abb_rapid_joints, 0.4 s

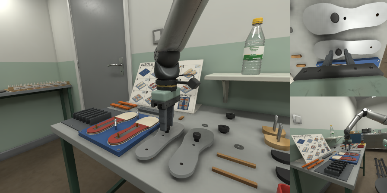R joints 7 54 40 98 -46 46 -35, 545 192 30, 0 0 -100, -100 1 0, 36. Torso joints 510. Base. Camera 171 -1 222, 78 58 -22, 59 -81 -3
MoveAbsJ [7.5,53.8,39.9,98.3,-46.1,45.8,-34.7], vmax, fine, tool0;
g_MoveTo 36.2;
Set_torso [509.9];
Set_base [0.0,0.0,0.0];

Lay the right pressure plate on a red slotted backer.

MoveAbsJ [7.2,54.2,39.5,98.3,-46.6,45.2,-34.4], vmax, fine, tool0;
